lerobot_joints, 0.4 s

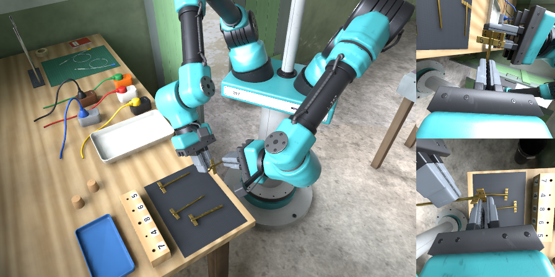R joints -16 46 86 19 29 -69, 716 -14 154, 28 55 -79, 91 -40 4, 9. L joints -5 50 76 50 67 -37, 676 41 167, -11 -90 -42, -23 -39 89, 4. Camera 1178 256 757, -64 -35 -69, -46 89 -3
{"right_j1.pos": -16.3, "right_j2.pos": 46.1, "right_j3.pos": 86.2, "right_j4.pos": 18.9, "right_j5.pos": 29.1, "right_j6.pos": -68.9, "right_grip.pos": 10, "left_j1.pos": -5.0, "left_j2.pos": 50.0, "left_j3.pos": 76.5, "left_j4.pos": 49.9, "left_j5.pos": 67.4, "left_j6.pos": -36.8, "left_grip.pos": 4}

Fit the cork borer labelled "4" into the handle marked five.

{"right_j1.pos": -16.4, "right_j2.pos": 46.1, "right_j3.pos": 86.5, "right_j4.pos": 19.0, "right_j5.pos": 28.7, "right_j6.pos": -68.8, "right_grip.pos": 21, "left_j1.pos": -5.0, "left_j2.pos": 50.0, "left_j3.pos": 76.5, "left_j4.pos": 50.1, "left_j5.pos": 67.1, "left_j6.pos": -36.8, "left_grip.pos": 0}
